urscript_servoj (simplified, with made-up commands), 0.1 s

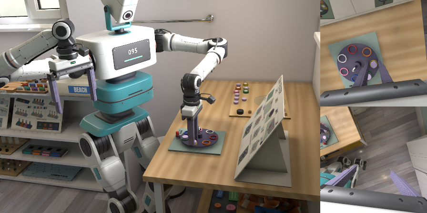R joints 171 83 -132 128 -59 115 -132, 262 -359 304, 0 0 -100, 0 -100 0, 128. L joints 87 20 -100 96 -94 79 -80, 436 46 43, 0 0 -100, 40 -92 0, 34. Torso joints 334. Base. Camera 1287 -889 748, -68 61 -40, 69 72 -7
right: servoj([2.9777, 1.4548, -2.2974, 2.2316, -1.0216, 2.0070, -2.2964])
right: rq_move(0)
left: servoj([1.5152, 0.3476, -1.7431, 1.6688, -1.6392, 1.3851, -1.3997])
left: rq_move(187)
set_torso([0.334])
set_base([0.000, 0.000, 0.0000])

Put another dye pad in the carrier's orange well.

left: servoj([1.5231, 0.3509, -1.7371, 1.6776, -1.6323, 1.3934, -1.3959])
left: rq_move(177)
set_base([0.000, 0.000, 0.0001])
